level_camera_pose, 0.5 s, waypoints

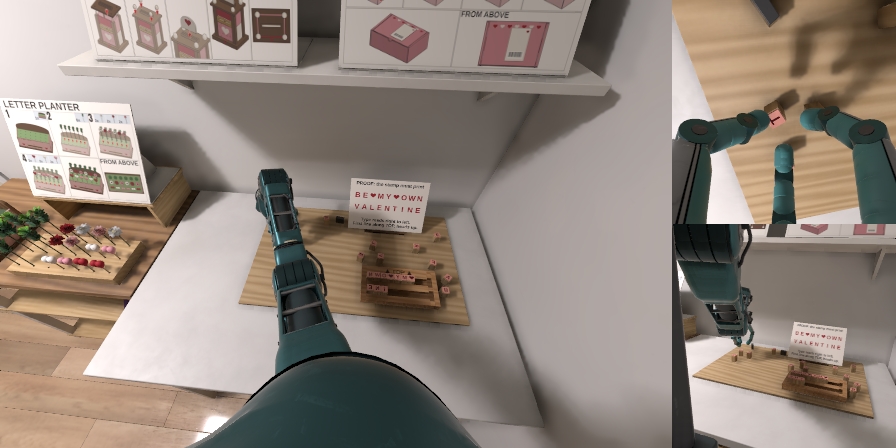R -177 646 539, 12 99 3, 72 -6 -70, 32, tips 0 -24 152, 22 13 153, -20 12 152. Base. Camera 725, 0 76 64, 100 0 0
R456661385512599503572494430032t500500500i500500500m500500500 B500500500

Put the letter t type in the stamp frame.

R457670385511599503572494430035t500498500m498501500
